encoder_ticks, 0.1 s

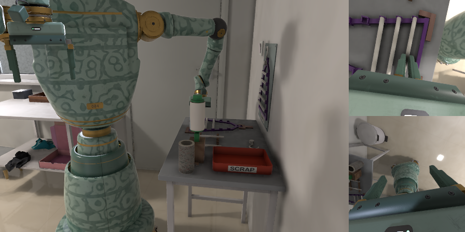R joints 119 34 -95 116 -109 107 -133, 427 -112 339, 0 0 -100, 0 -100 0, 110. L joints 21 94 -127 99 -90 -58 -9, 18 505 24, 37 -23 -90, -52 -86 1, 8. Torso joints 254. Base. Camera 1089 -23 416, -90 33 -30, 35 94 -1
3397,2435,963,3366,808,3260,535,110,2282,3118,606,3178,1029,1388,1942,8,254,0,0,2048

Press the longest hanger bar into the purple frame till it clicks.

3397,2435,963,3366,808,3260,535,110,2282,3121,607,3181,1028,1390,1940,0,254,0,0,2048
